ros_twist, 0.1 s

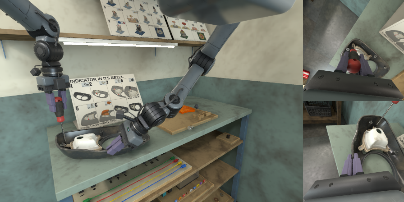R 279 197 896, 44 63 -65, 90 -22 39, 6. L 464 329 1041, 4 2 -100, 43 -91 0, 32. Base. Camera -224 364 1217, 79 -55 -26, -58 -82 -2

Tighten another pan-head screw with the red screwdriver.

right_twist: {linear: {x: 0.000, y: 0.000, z: 0.000}, angular: {x: 0.00, y: 0.00, z: 0.00}}
right_gripper: {position: 0.000}
left_twist: {linear: {x: 0.000, y: 0.001, z: 0.000}, angular: {x: -0.01, y: 0.01, z: -1.97}}
left_gripper: {position: 0.000}
cmd_vel: {linear: {x: 0.000, y: 0.000}, angular: {z: 0.00}}
